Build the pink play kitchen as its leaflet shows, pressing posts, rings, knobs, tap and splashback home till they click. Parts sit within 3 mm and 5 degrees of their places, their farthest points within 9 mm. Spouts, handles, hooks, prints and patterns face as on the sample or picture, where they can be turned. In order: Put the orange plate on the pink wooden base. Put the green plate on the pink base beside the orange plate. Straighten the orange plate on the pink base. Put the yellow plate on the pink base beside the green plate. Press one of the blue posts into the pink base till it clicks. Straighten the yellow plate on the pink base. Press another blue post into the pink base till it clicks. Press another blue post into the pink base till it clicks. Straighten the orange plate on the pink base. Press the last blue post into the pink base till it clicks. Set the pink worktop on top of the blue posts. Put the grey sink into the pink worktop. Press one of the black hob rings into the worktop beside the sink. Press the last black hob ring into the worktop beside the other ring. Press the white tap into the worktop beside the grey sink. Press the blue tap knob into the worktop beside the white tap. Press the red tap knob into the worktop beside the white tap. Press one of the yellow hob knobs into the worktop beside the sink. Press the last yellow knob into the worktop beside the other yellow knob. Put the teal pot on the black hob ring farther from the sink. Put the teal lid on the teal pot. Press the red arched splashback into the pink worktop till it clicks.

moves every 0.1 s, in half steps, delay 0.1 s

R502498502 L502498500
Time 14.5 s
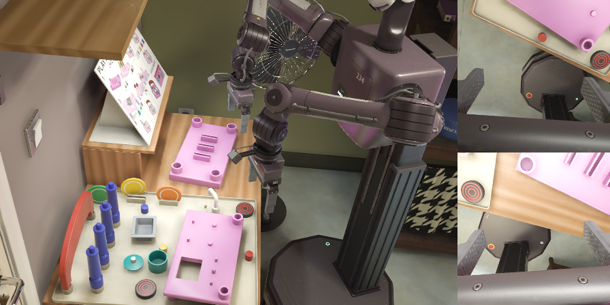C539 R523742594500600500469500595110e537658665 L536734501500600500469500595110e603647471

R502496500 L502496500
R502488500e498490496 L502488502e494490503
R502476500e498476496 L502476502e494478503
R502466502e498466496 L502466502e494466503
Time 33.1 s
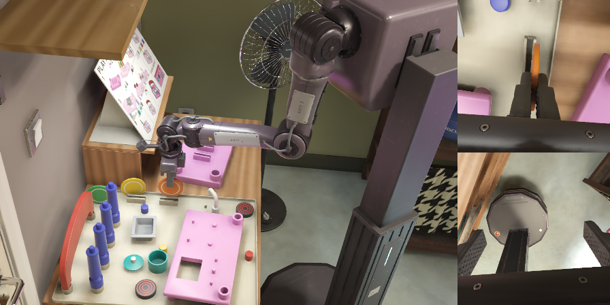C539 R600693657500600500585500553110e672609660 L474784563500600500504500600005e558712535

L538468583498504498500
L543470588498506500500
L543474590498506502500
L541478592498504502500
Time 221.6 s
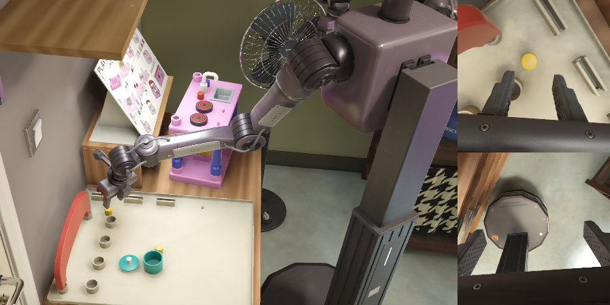C539 R600711657500600500585500553110e672627660 L430790544478596520567500574042e529720550

L484508502
L486526505
L491538507
L493542509
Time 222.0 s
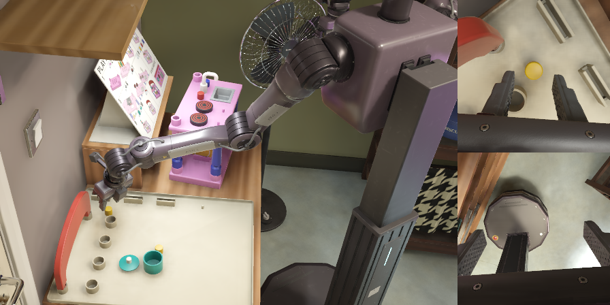C539 R600711657500600500585500553110e672627660 L427794545478596520567500574042e525718549

L493536509
L497526506
L498512502
L500502500
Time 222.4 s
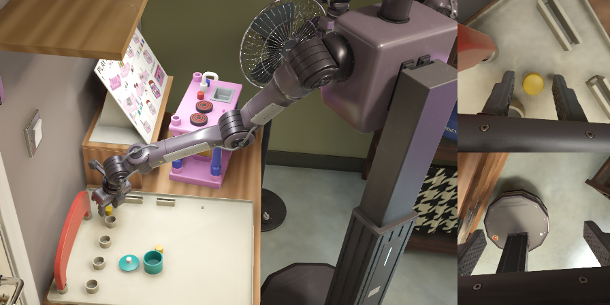C539 R600711657500600500585500553110e672627660 L425802547478596520567500574042e521716547

hold
hold
L504498500500500500470
hold
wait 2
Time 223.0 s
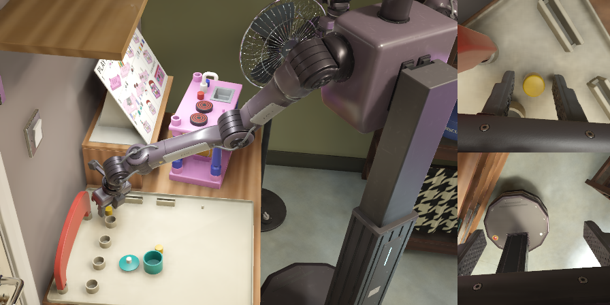C539 R600711657500600500585500553110e672627660 L425802547478596520567500574037e520716547

hold
hold
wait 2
R502496500 L502494500
R502484500e496484500 L502482500e496482502
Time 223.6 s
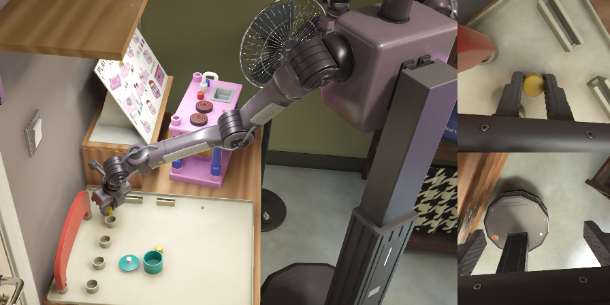C539 R600711657500600500585500553110e672627660 L425802547478596520567500574024e520716547

R504466498e496468500 L502464500e496464502
R504454498e498458500 L502450500e498456502
R504448498e498456500 L504446498e502460502
R504454500e496458500 L504452498e500460500
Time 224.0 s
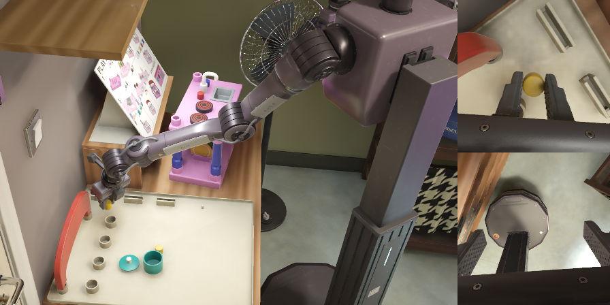C539 R600703657500600500585500553110e673621660 L425794547478596520567500574024e521710547

R504460500e496460500 L504458500e498458500
R502464500e496462502 L502462500e496456498
R502472500e494466505 L502472500e489454495
hold
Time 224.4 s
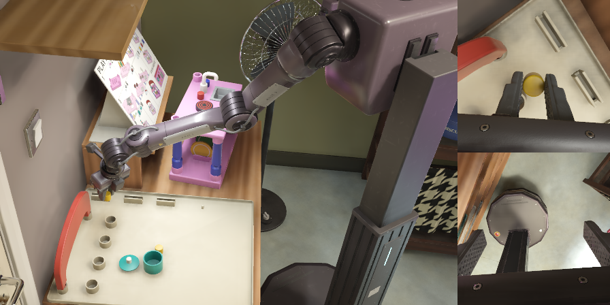C539 R600694657500600500585500553110e673611660 L425785547478596520567500574024e521701547

L502496500
hold
R504498500
hold
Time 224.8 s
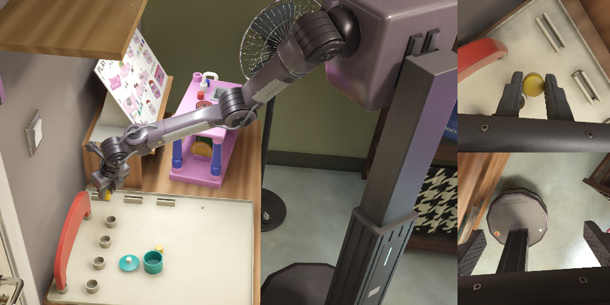C539 R600693657500600500585500553110e672609660 L425785547478596520567500574024e520698547

L508492499
L518480500500502500500
L532464503500506500500
L549444507500510498500
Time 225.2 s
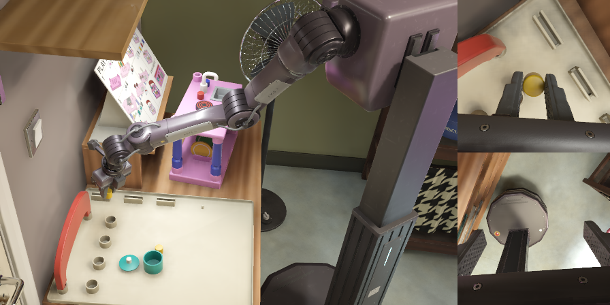C539 R600693657500600500585500553110e672609660 L426783547478596520567500574024e523699548

L563430510500512496500
L571422511502512496500
L576420512502512496500
L576420514500510496500
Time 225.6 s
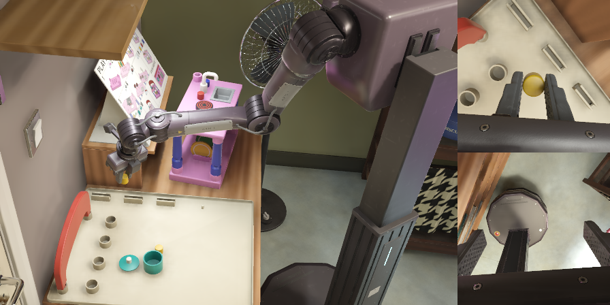C539 R600693657500600500585500553110e672609660 L441767549482596522574499567024e537705551

L574422517
L574424521500500496500
L577426526500494496500
L576432535500488498500
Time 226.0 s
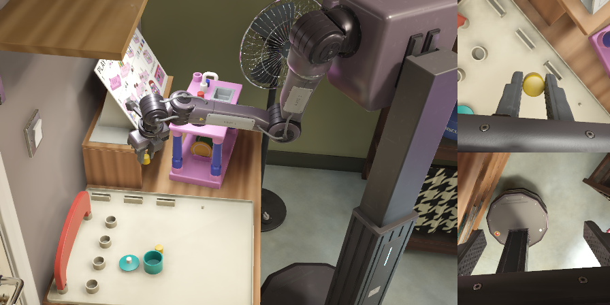C539 R600693657500600500585500553110e672609660 L457750553484596521575498566024e553710548

L577440543500482498500
L577450551500478502500
L578460556501478506500
L577472563503482508500
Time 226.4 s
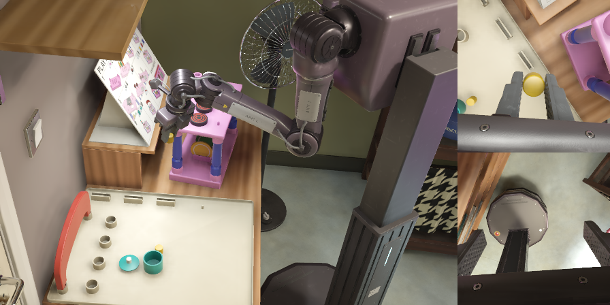C539 R600693657500600500585500553110e672609660 L472738562481596519567499575024e566711537

L575480569507486511500e525490413
L574488575509488511500e505486413
L572494579509490509500e476486418
L569500584509494505500e439488432
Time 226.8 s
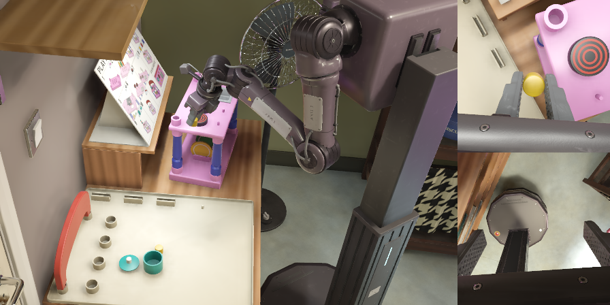C539 R600693657500600500585500553110e672609661 L488733577471594519557501582024e572709517

L565506586508494499500e405490457
L559512589504492496500e385492495
L553516587497490492500e389496531
L546516582493490493500e410502561
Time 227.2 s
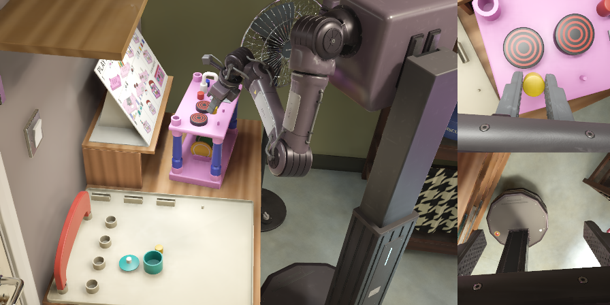C539 R600693657500600500585500553110e672609661 L504735599470593521551497586024e552706506

L537514573493492493500e437504573
L525510552493494495500e464504564
L515506531496494496500
L507502511
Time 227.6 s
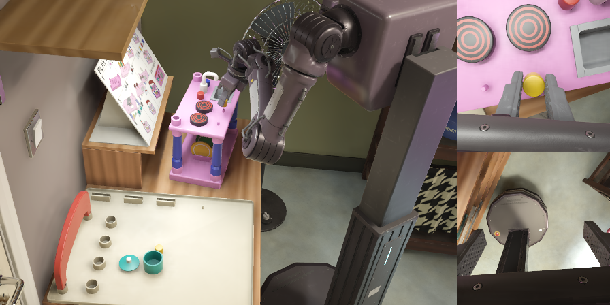C539 R600694658500600500585500553110e672609661 L511738613473595514546500589024e537706519

hold
hold
hold
hold
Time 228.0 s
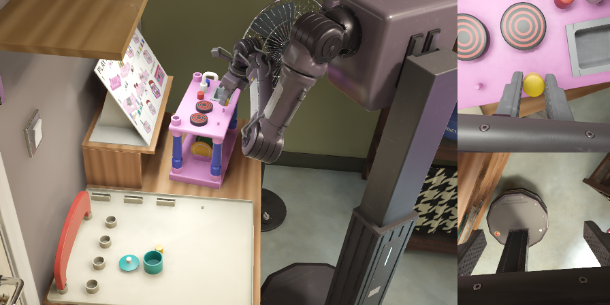C539 R600693657500600500585500553110e672609660 L512738614473595514545500589024e536706521

hold
hold
hold
L498510498
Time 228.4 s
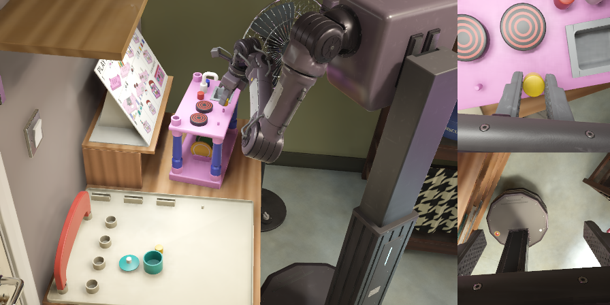C539 R600693657500600500585500553110e672609660 L512738614473595514545500589024e536706521

L498524498
L500528498
L500526498500502500500
L500522498
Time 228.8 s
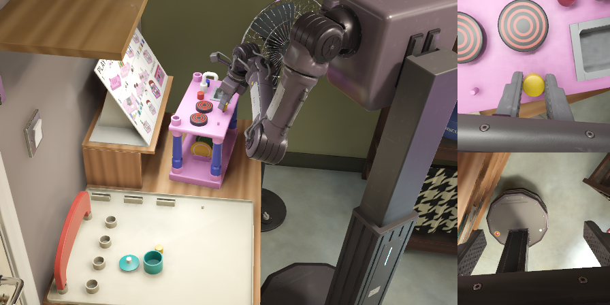C539 R600693657500600500585500553110e672609660 L511743614473595514545500589024e539707521

L502516498500500500500
L502512498
L502518496
L502524496
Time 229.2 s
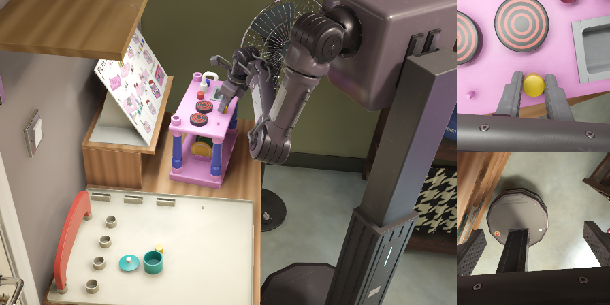C539 R600693657500600500585500553110e672609660 L511746614473595514546500589024e541708521

L502528496
L501530494
hold
hold
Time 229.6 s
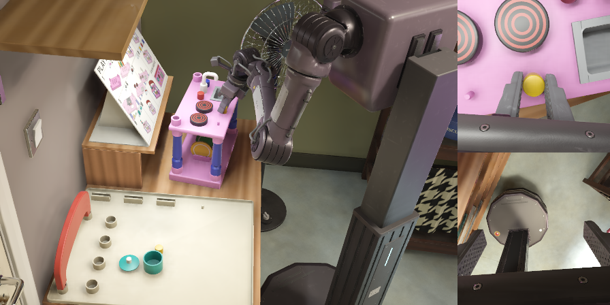C539 R601693657500600500585500553110e672609661 L511746614472595515546499589024e542708521

hold
L502514496
L502502496496500496511
L502500496
hold
